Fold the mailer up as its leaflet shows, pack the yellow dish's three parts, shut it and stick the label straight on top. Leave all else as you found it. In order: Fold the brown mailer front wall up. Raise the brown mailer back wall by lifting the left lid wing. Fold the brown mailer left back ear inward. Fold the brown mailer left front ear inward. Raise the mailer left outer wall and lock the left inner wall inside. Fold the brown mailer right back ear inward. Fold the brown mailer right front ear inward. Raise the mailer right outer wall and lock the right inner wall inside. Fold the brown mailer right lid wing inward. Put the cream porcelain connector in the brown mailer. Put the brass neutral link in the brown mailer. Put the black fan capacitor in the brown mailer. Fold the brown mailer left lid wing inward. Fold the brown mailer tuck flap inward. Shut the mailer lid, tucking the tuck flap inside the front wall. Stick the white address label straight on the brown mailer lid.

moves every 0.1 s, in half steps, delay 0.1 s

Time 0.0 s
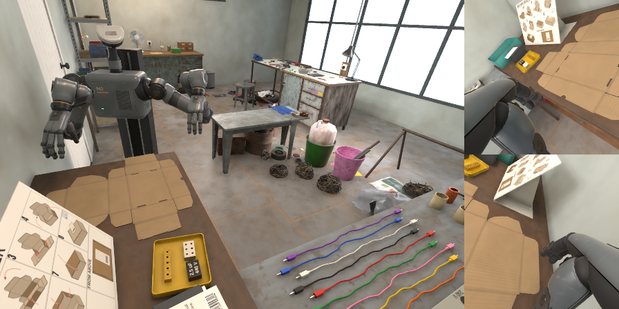C530 R349610448500600500502500400096t517487622i529606624m506607625r482607621e306627518 L460608502500600501498499600096t517513622i529394623m506393625r482393621e463624587

hold
B500500504
B500500515
B500500531
L503500503 B500500547
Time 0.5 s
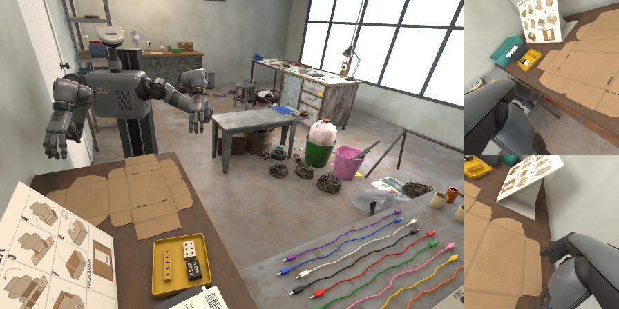C530 R352611448500600500505500400096t517487622i529606624m506607625r482607621e307627518 L462607505500600501495499600096t517513622i529394623m506393625r482393621e463624589

R505498502 B500500559
R505498502 B500500567
L501500502 B500500571
R500500500 B500500572
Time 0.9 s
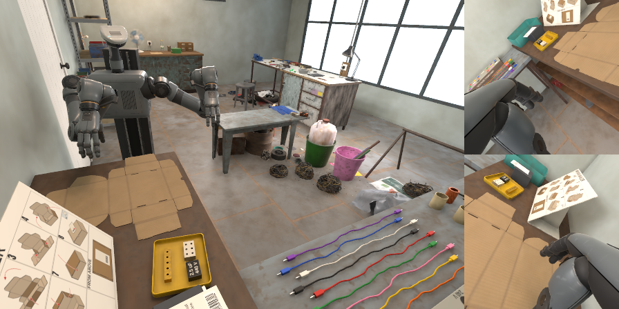C530 R380610452500600500523500403096t517487622i529606624m506607625r482607621e321627513 L478608528500600501478499597096t517513622i529394623m506393625r482393621e463625608

B500500570
B500500565
B500500556
B500500544
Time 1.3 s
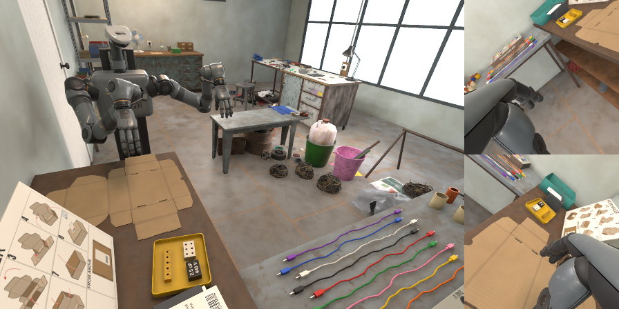C530 R409610463500600500542500409096t517487622i529606624m506607625r482607621e339627510 L490608557500600501458499591096t517513622i529394623m506393625r482393621e458625633

B500500530
R495500498 L497498497 B500500515
L496498495
hold
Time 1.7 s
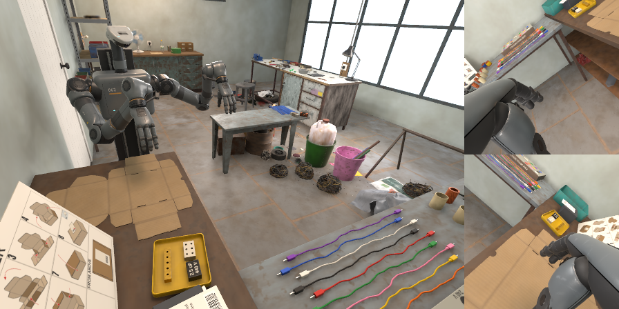C530 R420610468500600499549500413096t517487622i529606624m506607625r482607621e348627510 L492608569500600501451499587096t517513622i529394623m506393625r482393621e454625645

L499500498
R500500500
hold
hold
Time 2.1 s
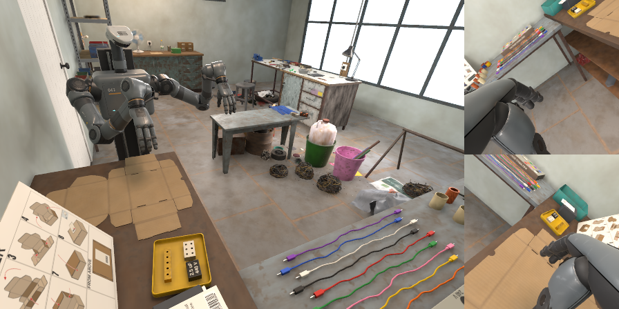C530 R419610468500600500549500413096t517487622i529606624m506607625r482607621e348627510 L492608568500600501451499587096t517513622i529394623m506393625r482393621e455624644

hold
R500496500 L500496500
R500484500e500484500 L500484500e500484500
R500470500e500468500 L500468500e498468501
R498456501e500458500 L498456501e500458500
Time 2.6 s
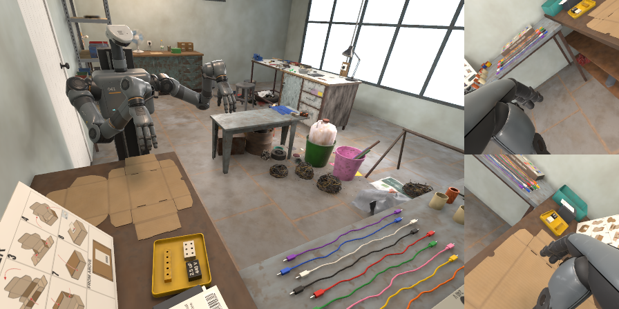C530 R419608468500600500549500413096t517487622i529606624m506607625r482607621e348625510 L492605568500600501451499587096t517513622i529394623m506393625r482393621e455623644

R498448501e504452499 L498448501e506454498
R500448500e504452499 L500448500e506454498
R500456500e500458500 L500456500e502458499
R500462500e498460501 L500462500e498460501
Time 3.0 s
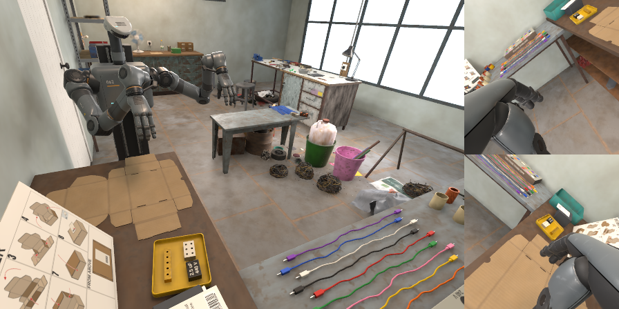C530 R419597468500600500549500413096t517487622i529606624m506607625r482607621e349615510 L492594568500600501451499587096t517513622i529394623m506393625r482393621e456613644

R500460500e498458501 L500460500e498458501
R500456500e500456500 L500456500e500456500
R500456500e500456500 L498456501e500456500
R500456500e500458500 L500456500e500456500
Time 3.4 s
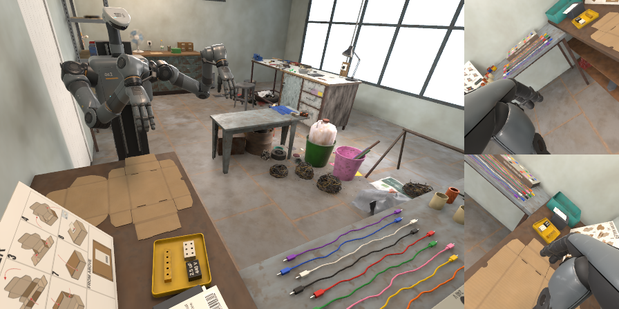C530 R419588468500600500549500413096t517487622i529606624m506607625r482607621e349606510 L492585568500600501451499587096t517513622i529394623m506393625r482393621e455604644

R500462500e498462501 L500462500e496460501
R498476501e495472504 L500476500e493470505
R498490501
hold
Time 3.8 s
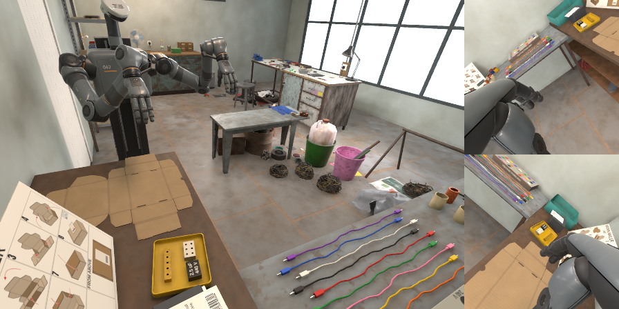C530 R419581468500600500549500413096t517487622i529606623m506607625r482607621e348598510 L492578568500600501451499587096t517513622i529394623m506393625r482393621e455596644

hold
hold
hold
R459526505503500501500e456524486
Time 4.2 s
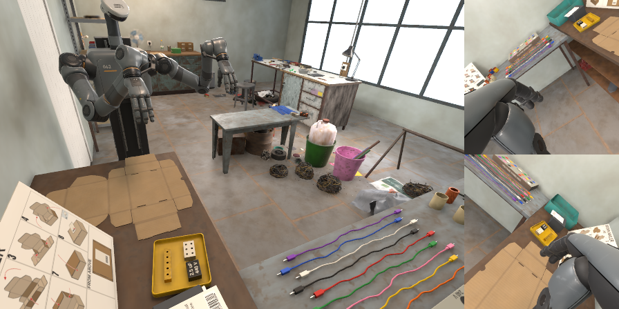C530 R419581468500600500549500413096t517487622i529606624m506607625r482607621e348598510 L492579568500600501451499587096t517513622i529394623m506393625r482393621e455595644

R420554508505500502500e410548476 L498498501
R403566508505500502500e386550474
R402566511505500502500e382542482
R405566514506500504500e393544504
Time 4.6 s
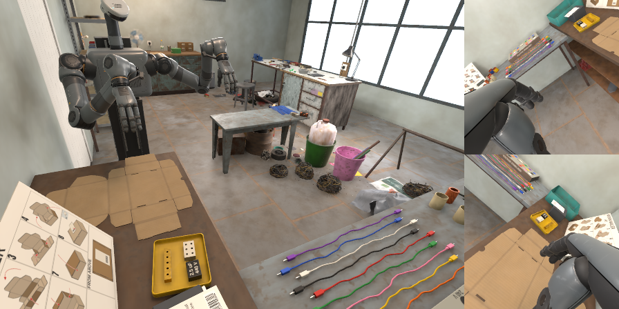C530 R401594469499600502549503413096t517487622i529606623m506607625r482607621e326608505 L492578568500600501451499587096t517513622i529394623m506393625r482393621e455595644

R407566515508500504500e407548526
R407564513508500504500
R404564512506500504500
R404564510506500504500
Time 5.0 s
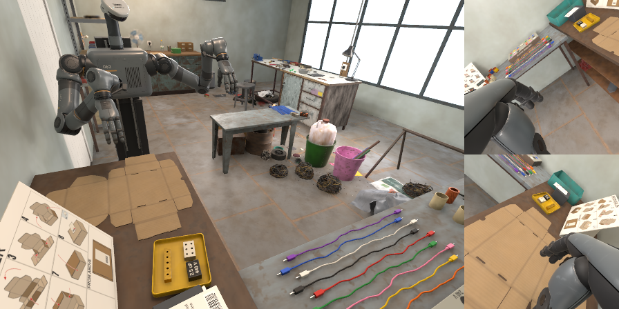C530 R383607472497600506549507413096t517487622i529606623m506607625r482607621e311616510 L492579568499600501451499587096t517513622i529394623m506393625r482393621e455595644

R412560509506500504500
R447536507
R484512504
hold
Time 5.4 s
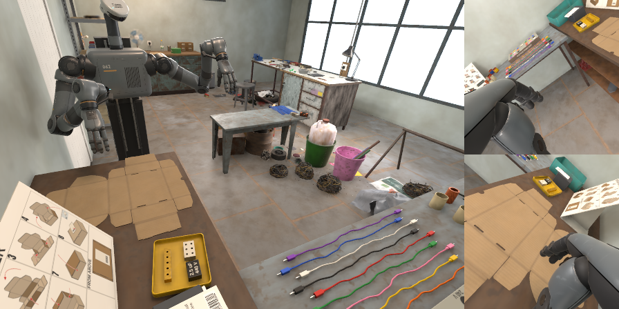C530 R368617474495599509548510413096t517487622i529606623m506607625r482607621e295622520 L492578568500600501451499587096t517513622i529394623m506393625r482393621e455595644

R502500499
hold
L497502497
L496510489501498502500
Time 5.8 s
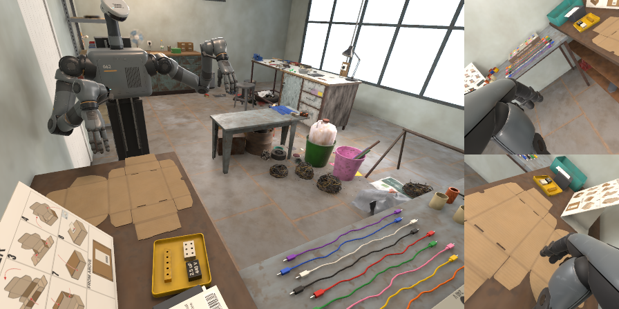C530 R368617474495599509548511413096t517487622i529606623m506607625r482607621e294622520 L492579568500600501451499587096t517513622i529394623m506393625r482393621e455595644

L495522476502498506500e503510484
L491532465503496507500e504516475
L484542452505496507500e502520471
L477550443505494507500e501520468
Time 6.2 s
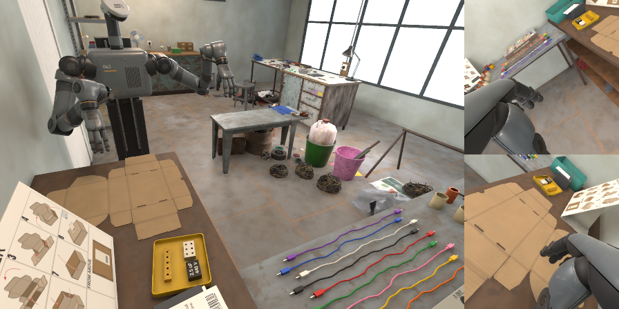C530 R368617474495599509548511413096t517487622i529606623m506607625r482607621e295622520 L490586561495600503449494586096t517513622i529394623m506393625r482393621e455598640

L467554433505494509500e501524461
L456558427505496507500e498526456
L447560420505498507500e499526451
L434558416506498504500e498526448
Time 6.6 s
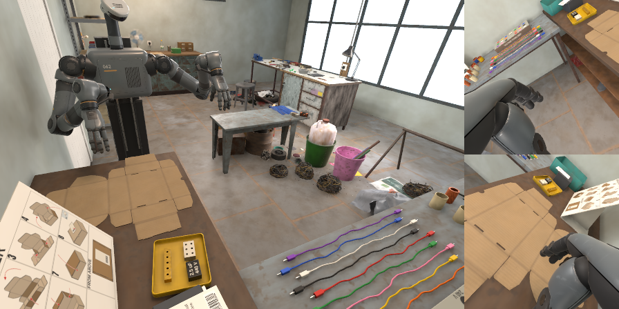C530 R368617474495599509548511413096t517487622i529606623m506607625r482607621e294622520 L482597547490599507447489584096t517513622i529394623m506393625r482393621e455602633

L426556416505500502500e497524446
L417550420502502499500e493522447
L413546426501504497500e491520448
L411538433501504497500e492516450
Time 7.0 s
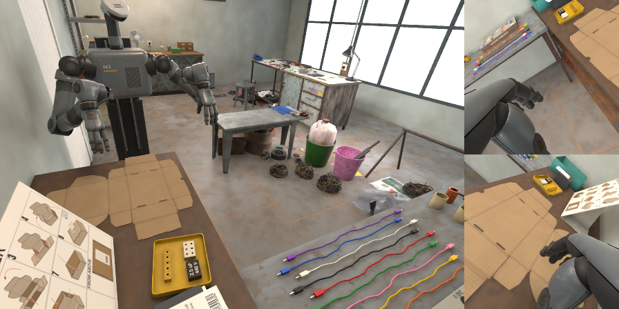C530 R368617473495599509548511413096t517487622i529606623m506607625r482607621e294622520 L466608529489599510447485584096t517513622i529394623m506393625r482393621e455607621

L412532441499504498500
L417528450499504496500
L425522460496506495500
L438516470497506497500
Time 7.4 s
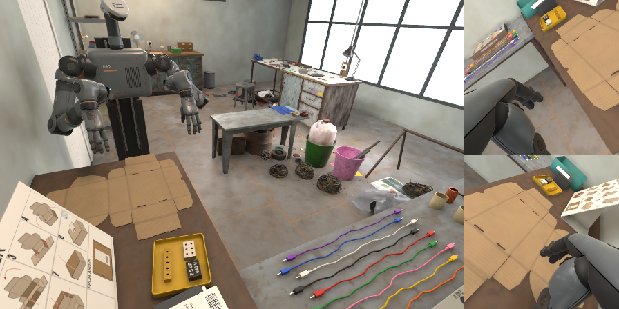C530 R368617473495599509548511413096t517487622i529606623m506607625r482607621e294622520 L448615517493599511449487585096t517513622i529394623m506393625r482393621e454610611

L450510480497504499500
L467506487499502498500
L483504494
hold
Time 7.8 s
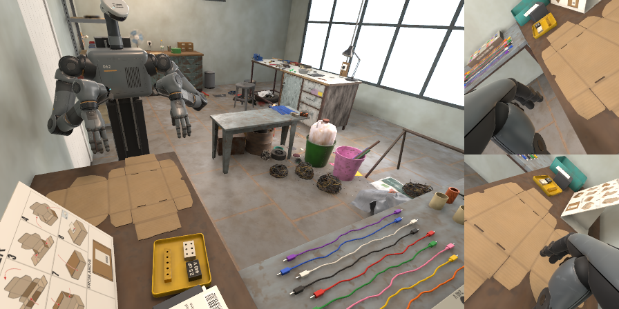C530 R368617473495599509548511413096t517487622i529606623m506607625r482607621e294622520 L438617512495599510451489587096t517513622i529394623m506393625r482393621e452611605

hold
hold
B500500502
B500500508
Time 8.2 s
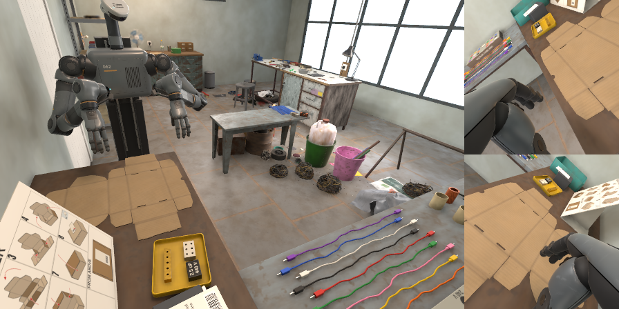C530 R368617474495599509548511413096t517487622i529606623m506607625r482607621e294622520 L438617512495599510451489587096t517513622i529394623m506393625r482393621e452611605

B500500516
B500500523
R503500501 L503500503 B500500530
R503500501 B500500536
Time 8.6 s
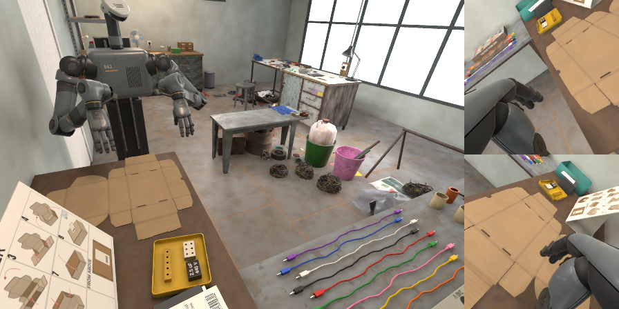C530 R376617475494599509554511416096t517487622i529606623m506607625r482607621e299622517 L444617519494599509446489583096t517513622i529394623m506393625r482393621e452611612

B500500542
B500500547
B500500552
B500500557
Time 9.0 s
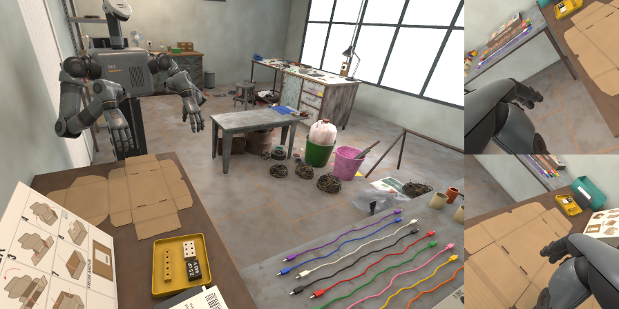C530 R391617480493599508563511423096t517487622i529606623m506607625r482607621e308622513 L453617531493599509437489577096t517513622i529394623m506393625r482393621e450611623

B500500563
R501500502 L501500502 B500500568
B500500572
B500500575
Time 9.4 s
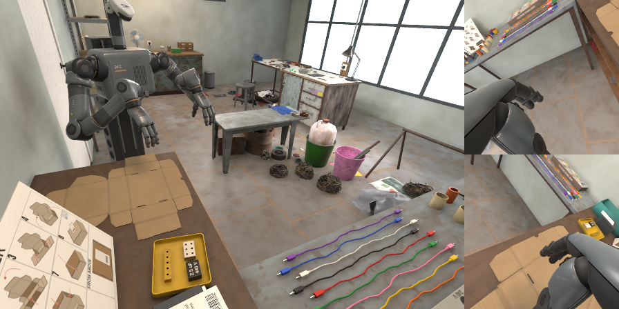C530 R413617491492599507577511437096t517487622i529606623m506607625r482607621e324622508 L464617553492599507423489563096t517513622i529394623m506393625r482393621e444611642

B500500578
R500498500 B500500581
B500500583
R501500502 B500500584
